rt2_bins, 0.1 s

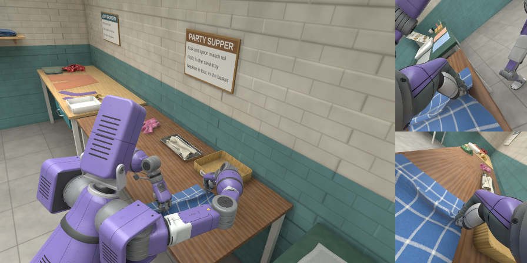R 639 -88 59, 1 1 -100, 25 97 1, 0, tips 16 39 125, 22 52 126, 4 50 126, -13 47 122. L 368 -8 74, 3 -2 -100, 25 97 -1, 0, tips 14 -37 125, 22 -47 125, 5 -47 125, -13 -47 122. Base. Camera -230 -598 937, 72 51 -46, 60 -79 7

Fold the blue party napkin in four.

0 128 128 129 128 128 128 255 128 128 128 128 128 128 128 128 128 128 128 128 128 128 129 128 128 128 255 128 128 128 128 128 128 128 128 128 128 128 128 128 128 128
